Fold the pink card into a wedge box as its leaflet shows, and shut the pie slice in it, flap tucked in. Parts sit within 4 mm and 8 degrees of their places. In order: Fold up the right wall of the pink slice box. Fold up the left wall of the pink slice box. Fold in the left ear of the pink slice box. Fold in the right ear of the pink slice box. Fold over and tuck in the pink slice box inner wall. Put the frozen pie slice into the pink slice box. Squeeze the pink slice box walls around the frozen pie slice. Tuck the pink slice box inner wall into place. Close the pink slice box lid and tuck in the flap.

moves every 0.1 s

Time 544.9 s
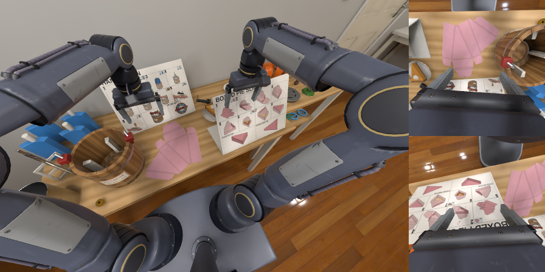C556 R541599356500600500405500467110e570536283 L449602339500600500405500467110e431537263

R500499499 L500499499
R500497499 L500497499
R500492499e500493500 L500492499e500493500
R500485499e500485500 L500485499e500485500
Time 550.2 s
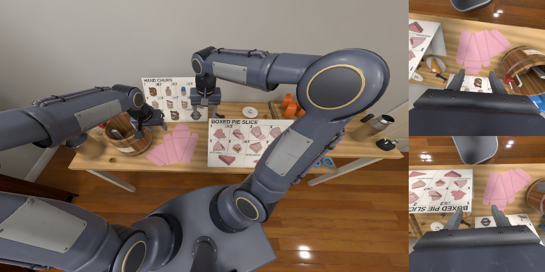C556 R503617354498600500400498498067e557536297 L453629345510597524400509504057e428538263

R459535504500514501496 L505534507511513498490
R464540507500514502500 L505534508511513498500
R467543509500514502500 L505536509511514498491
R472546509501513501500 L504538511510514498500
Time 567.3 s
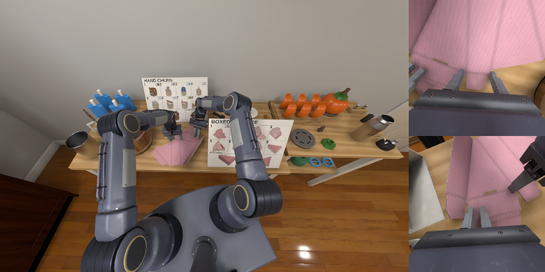C556 R491696378481585450406500535014e538601355 L457698375503600500401503487061e438588318

L510503501
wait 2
L508502500
L508501500
L507499500
L507498500500500500500
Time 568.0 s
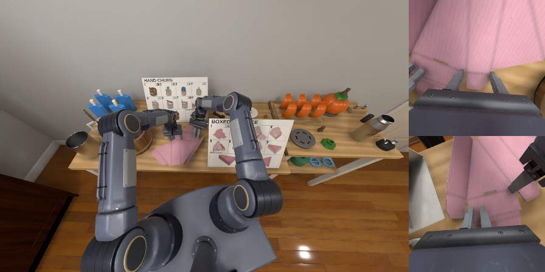C556 R491696378482585450406500535014e538601354 L457698375503600500401503487061e439588318

L507497500500500501500
L507496500500500502500
L507495500500501503500
L507495500500501505500
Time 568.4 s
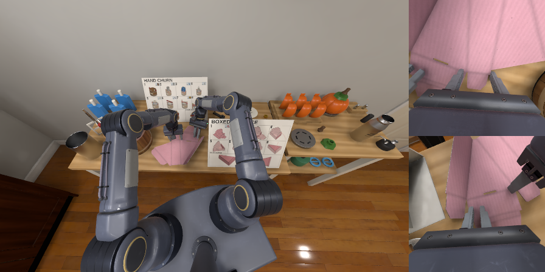C556 R491696378482585450406500535014e538601354 L458697375498600499401498487062e442587318

L508494501500500506500
L508494501499500507500
L509492501499500505500
L511491501500500502500
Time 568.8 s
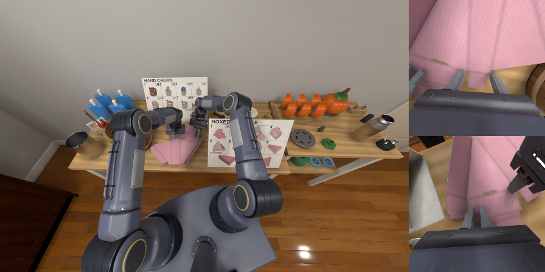C556 R491696378482585450406500535014e538601354 L458695375487599498402486487062e449587318

L512489501501500499500
L511490501501500496500
L499494499499500489500
L484499497498500483500
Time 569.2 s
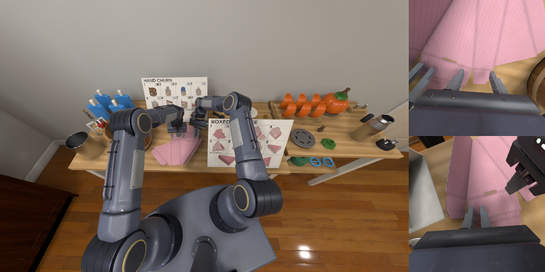C556 R490696378481585450406500535014e537601354 L460691375492600498401491487060e447585317

L480508497497500479500
L488515497497500479500
L500510499494501481500
L509500501491502482500
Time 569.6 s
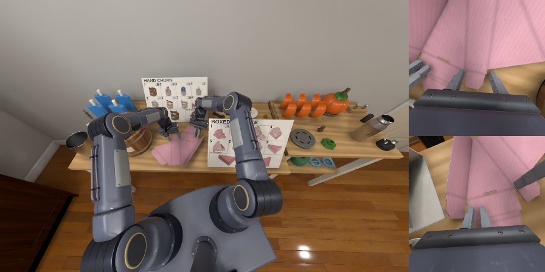C556 R491696378482585450406500535014e538601354 L456695374520598492403519487060e429592317

L511491501489504483500
L510487500489504484500
L510483500492504486500
L509481501496502487500
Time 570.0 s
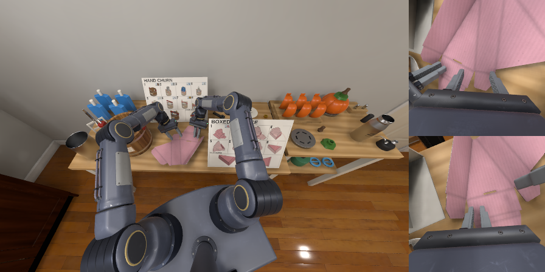C556 R491696378481585450406500535014e538601354 L460690375540588476409539488060e426604319

L510482501499501491500
L513485501500500494484
L515489501500500495500
L514495501500500496470
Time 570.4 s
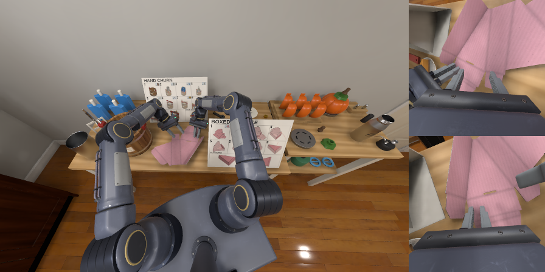C556 R491696378481585450406500535014e538601354 L465684376550583475413548488060e425604319

L512501501
L511504501501500499479
L509505500
L508504500500500500500
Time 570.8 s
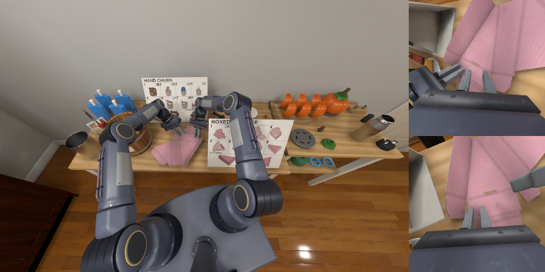C556 R491696378481585450406500535014e538601354 L469685376551582476414550489026e427605320

L505503500
L501500499
L497493498
L494485498
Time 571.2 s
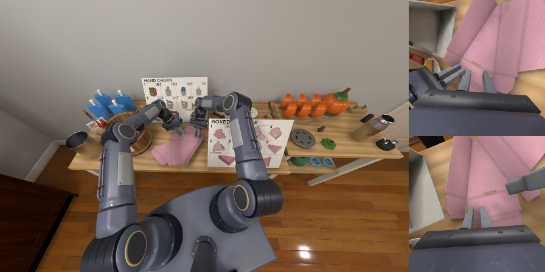C556 R491696378481585450406500535014e538601354 L470685376551582475414550489026e428605320

L492480499
L492480499
L495487498
L498495498
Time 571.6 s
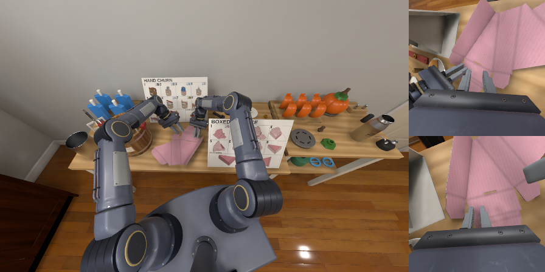C556 R491696378481585450406500535014e538601354 L468678376551582475414550489026e426601319

hold
hold
L493503498504499507509
L486507497508497514518
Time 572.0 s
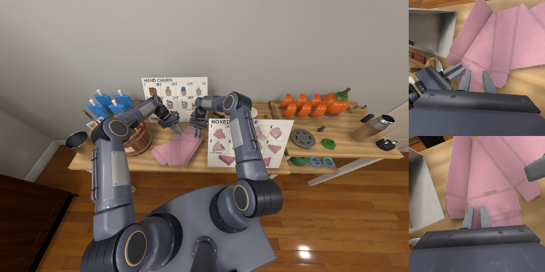C556 R491696378482585450406500535014e538601354 L466679376546586479411545489026e426598318

L483508497509496518500
L484509497509496518522
L484509497509497518500
L484511497509497517506e510479494
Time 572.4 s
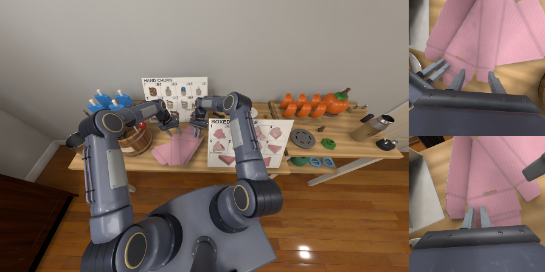C556 R491696378481585450406500535014e538601354 L459683375523597493403522489059e428586315

L485520497508497515500
L487529497507497513500
L494528499504498508500
L499522500
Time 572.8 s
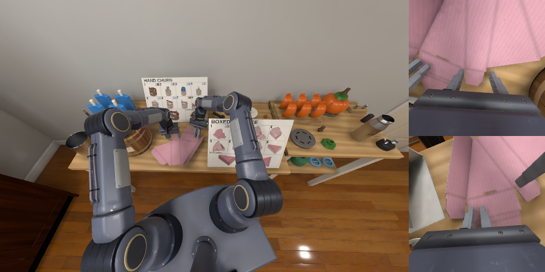C556 R491696378481585450406500535014e538601354 L455694374508600501401508487060e433584315

L502515499500500500500
L502509499
L506504500500500499500
L509501501500500498500
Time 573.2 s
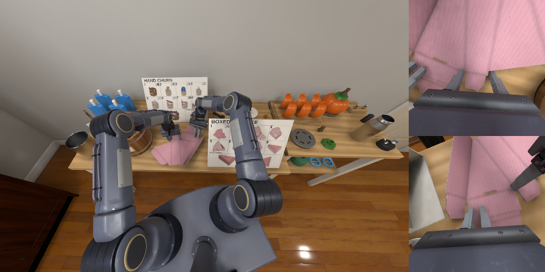C556 R491696378482585451406500535014e538601354 L456697374509600501401509486060e434587317

L511500501501501497500
L509500501500501496500
L507497500498501493500
L507495500495501490500
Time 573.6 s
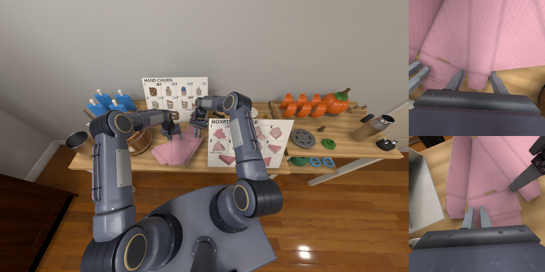C556 R491696378482585450406500535014e538601354 L458696375514599499402514487062e433588317

L507492500492502488500
L508490500490503486500
L510488501489504484500
L512487501490504483500
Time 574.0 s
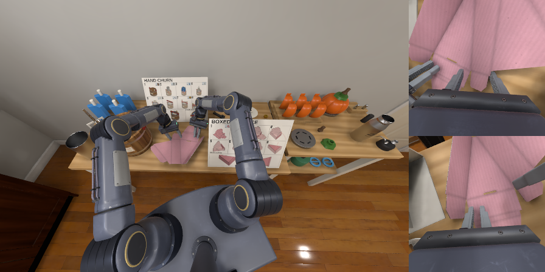C556 R491696378482585451407500535013e538601354 L459692375530594484405529488061e427596318

L512486500491504482500
L510486499493503484500
L506490499497502489500
hold
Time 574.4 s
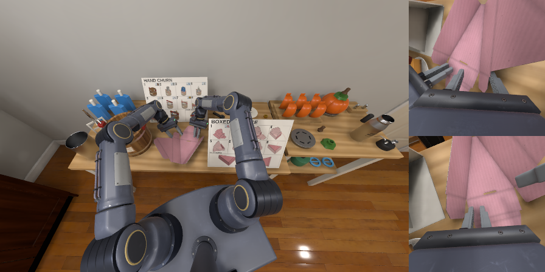C556 R491696378481585451406500535013e538601354 L461688375545586475411544489060e425605319

hold
hold
hold
L506493501499500498500
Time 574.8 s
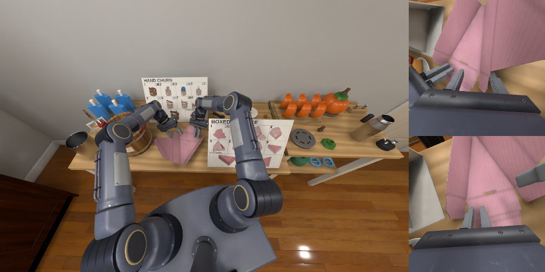C556 R491696378481585451406500535013e538601354 L462688375546585475411545489060e425605319

L512487503500500496484
L515488503500500496500
L513494503501500496470
L512500502
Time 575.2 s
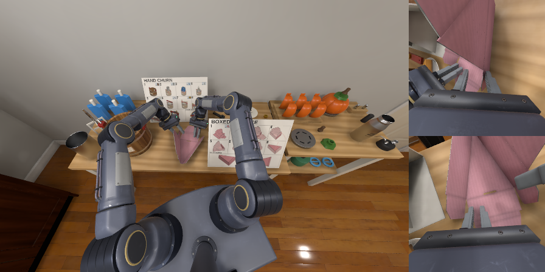C556 R491696378481585451406500535013e538601354 L467684376551583475414550489032e426605319

L511504501500500499487
L510505500
L508505500
L505503500
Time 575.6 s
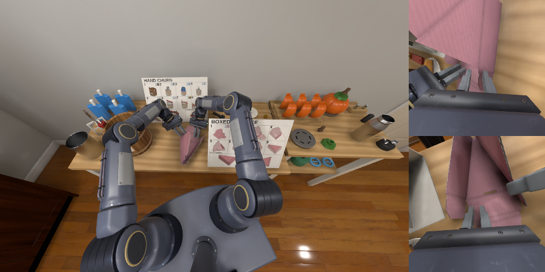C556 R491696378481585451406500535014e538601354 L471686377551582475414550489026e429607320

L502500499
L498493499
L495486499
L492480498
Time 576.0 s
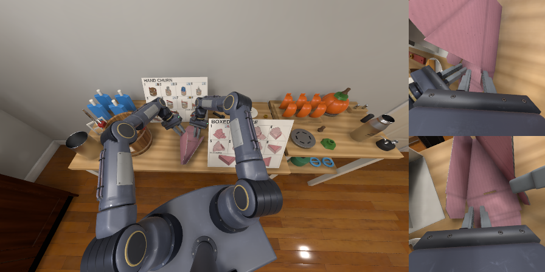C556 R491696378481585451406500535014e538601354 L470682377551582475414550489026e428605320

L491480496501500501496
L494486489506501505500
L498493482511503510493
L500496477514504513500
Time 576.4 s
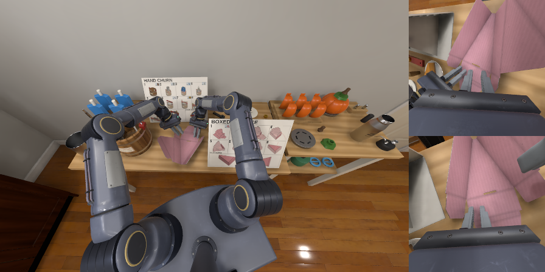C556 R491696378481585451406500535013e538601354 L468678372542589483409542496019e424592316

L501497476514504513496
R496505498502501500500 L500498476514503513500
R492504497503502499500 L500499477514504513497
R487504495505503498500e497496499 L500502478514504513500
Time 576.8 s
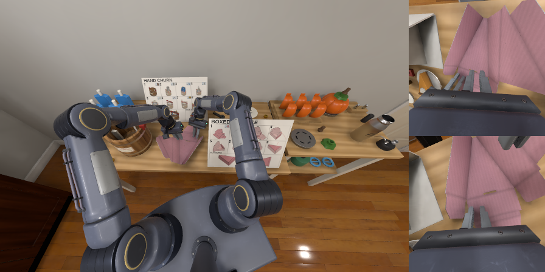C556 R489696378481586453407500537014e537600354 L468677362524597501403524508012e426573308

R485504494506503498500e495493498 L500505479514503513500
R484504494506504498500 L500507480515503513500
R486504494505503498500 L500508482514504513496
R490504495503502499500 L500510482514504513500
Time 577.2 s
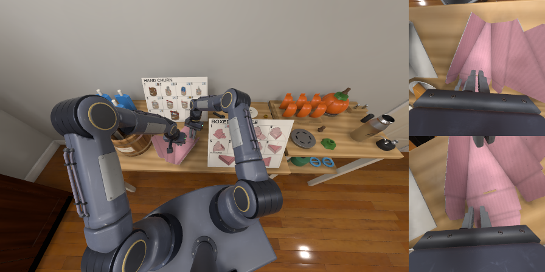C556 R483696377482590461409500542014e535596353 L468680355506598521401503516006e440561302

R494503496502501500500 L500510482514503513500
R497497497 L500511481514503513500
R496488498502500500486 L500511481514503514494
R489475504507498497500 L500510482514503514500
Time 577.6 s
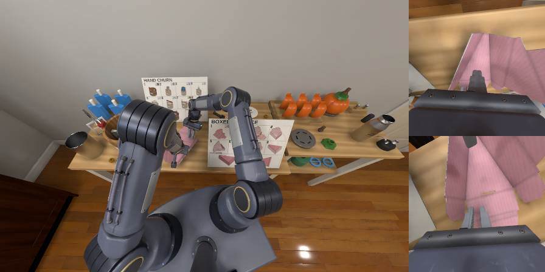C556 R481693376482591463409499542014e534593352 L468685347490591539403482518000e476559294

R478466509513495495500 L499508484514504513500
R463472507515494494500 L498503490510503508500
R453485503514495495500
R446494501514495495500
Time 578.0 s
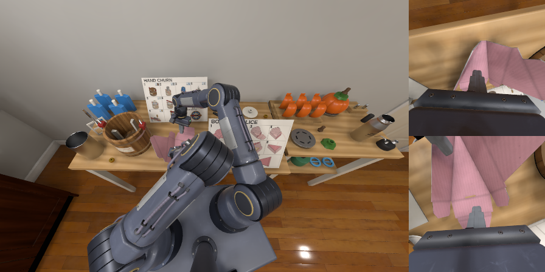C556 R465684379492598481406499535000e521585346 L467687344483585550406471519000e505571283

R447497499514495495500
R447497498514495495500
R451497498512495496500
R467498498508497498500
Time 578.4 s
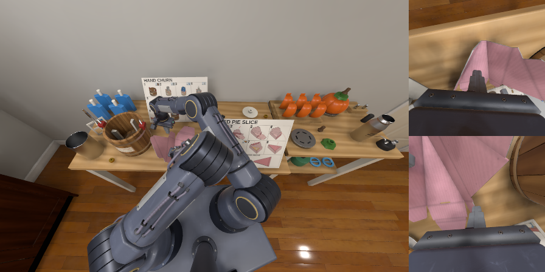C556 R444683379500600499404500527000e502587338 L468687344483585550406471519000e505571283

hold
R500500500501500500500 L501500500
hold
hold
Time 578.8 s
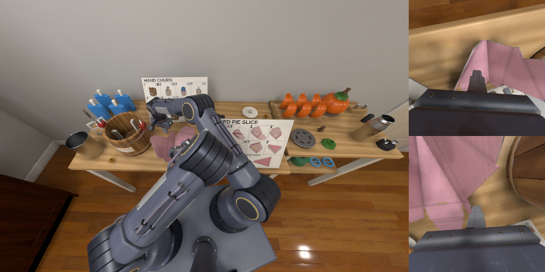C556 R443683379500600500404500527000e499588337 L468687344483585550406471519000e505571283

R496505503500505500500 L494509505500503501500
R493510507500508500500 L489517511501506501500e503524518
R495510505499506500500 L489520511e504526518
R499505502 L495516506500502500500e503521512
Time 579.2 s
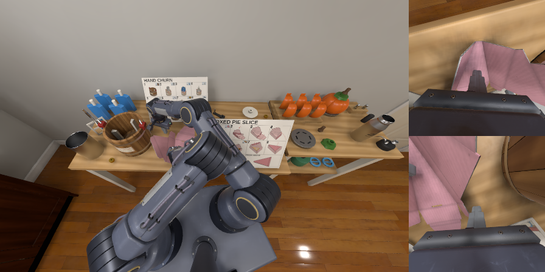C556 R442687381500600499406500535000e497594337 L465694348485585551408470524000e506578287

R501505499 L499512501e503516507
R502510498501501500500 L500510500
R511509501501505500500 L500506500
R521506503500509500500
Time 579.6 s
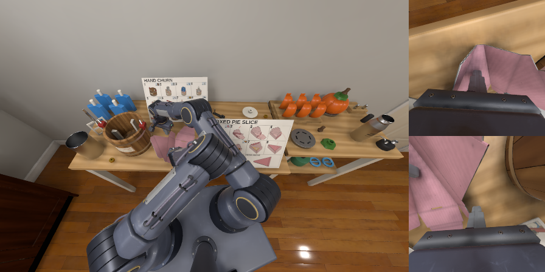C556 R445690382500600500408500539000e497594338 L464696348485585551408470524000e508582290

R527502502500511500500e519487508
R526500497500511500500
R523498492500511500500
R520498487500511500500
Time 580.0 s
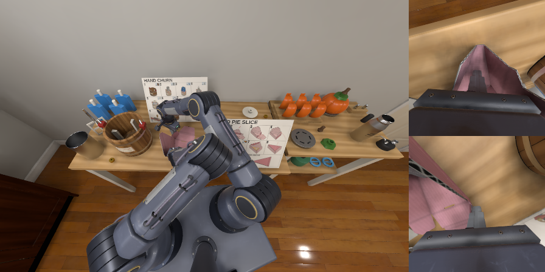C556 R454690381500600500415499553000e504587340 L464696348485585551408470524000e507582290

R515498483499511500500e510483498
R510498482499511500500e510488500
R505497483497511501500
R501497484494510503500
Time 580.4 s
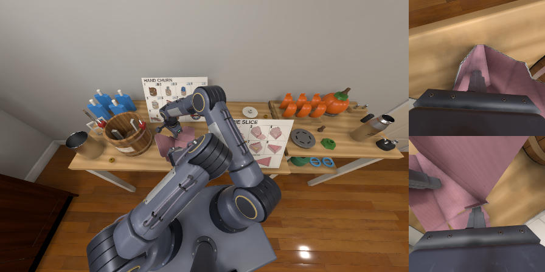C556 R458689374498600497425500566000e508581340 L464696348485585551408470524000e507582289

R499498489492510504500
R499495497492511504500
R498481509491511504500
R501468517491511504500
